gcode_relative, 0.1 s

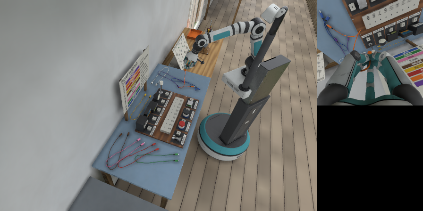R 289 544 1181, 10 27 -96, 55 79 28, 1, tips 0 -8 143, 8 -3 144, 4 7 144, -5 8 145, -9 -3 145. Base. Camera -714 1430 2196, 55 -35 -76, -49 -87 4

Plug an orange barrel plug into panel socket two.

G91 G1 X-2.2 Y3.1 Z-5.2 A-0.3 B0.2 C0.3 S33.5
